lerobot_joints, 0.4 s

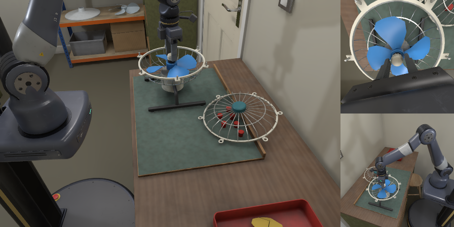R joints -34 40 76 0 63 -169, 477 279 1003, 0 0 -100, 39 -92 0, 41. Torso joints 553. Base. Camera 474 -633 1465, -1 77 -64, 100 -2 -4
{"j1.pos": -33.7, "j2.pos": 40.4, "j3.pos": 76.1, "j4.pos": 0.2, "j5.pos": 63.4, "j6.pos": -169.1, "grip.pos": 37, "t1.pos": 552.6, "forward.pos": 0.0, "left.pos": 0.0, "turn_left.pos": 0.0}

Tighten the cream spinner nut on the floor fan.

{"j1.pos": -33.7, "j2.pos": 40.5, "j3.pos": 76.1, "j4.pos": 0.2, "j5.pos": 63.4, "j6.pos": -168.7, "grip.pos": 1, "t1.pos": 552.6, "forward.pos": 0.0, "left.pos": 0.0, "turn_left.pos": 0.0}
